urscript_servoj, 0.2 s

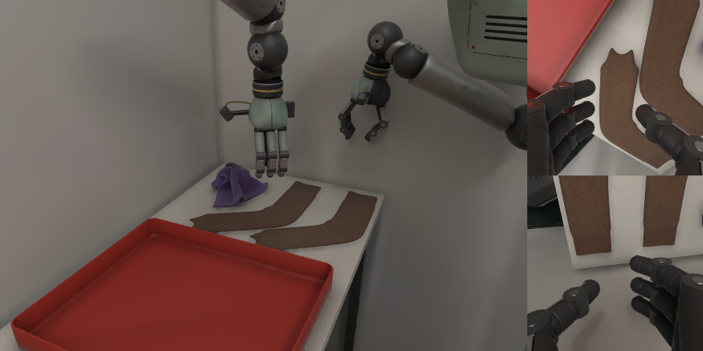R joints 0 10 -19 124 17 -112 -19, 447 -171 997, 17 1 -99, 90 41 16, 30, tips 0 -24 144, 23 23 146, 0 23 146, -23 23 146. L joints 92 30 -113 108 -69 -4 -46, 457 136 997, -2 1 -100, 84 -55 -2, 40, tips 0 30 145, 23 -28 147, 0 -28 147, -23 -28 147. Torso joints 901. Base. Camera -138 696 1357, 67 -61 -43, -68 -74 0
servoj([0.0037, 0.1695, -0.3395, 2.1587, 0.2885, -1.9533, -0.3296]) # right
rq_move(195) # right
set_thumb([0.000, -0.024, 0.144]) # right
set_index([0.023, 0.023, 0.146]) # right
set_middle([0.000, 0.023, 0.146]) # right
set_ring([-0.023, 0.023, 0.146]) # right
servoj([1.6063, 0.5232, -1.9747, 1.8929, -1.2055, -0.0751, -0.8043]) # left
rq_move(174) # left
set_thumb([0.000, 0.030, 0.145]) # left
set_index([0.023, -0.028, 0.147]) # left
set_middle([0.000, -0.028, 0.147]) # left
set_ring([-0.023, -0.028, 0.147]) # left
set_torso([0.901])
set_base([0.000, 0.000, 0.0000])

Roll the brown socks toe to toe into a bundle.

servoj([0.0038, 0.1692, -0.3394, 2.1569, 0.2886, -1.9523, -0.3300]) # right
set_thumb([0.000, -0.024, 0.145]) # right
servoj([1.6056, 0.5228, -1.9751, 1.8909, -1.2049, -0.0753, -0.8057]) # left
set_thumb([0.000, 0.029, 0.145]) # left
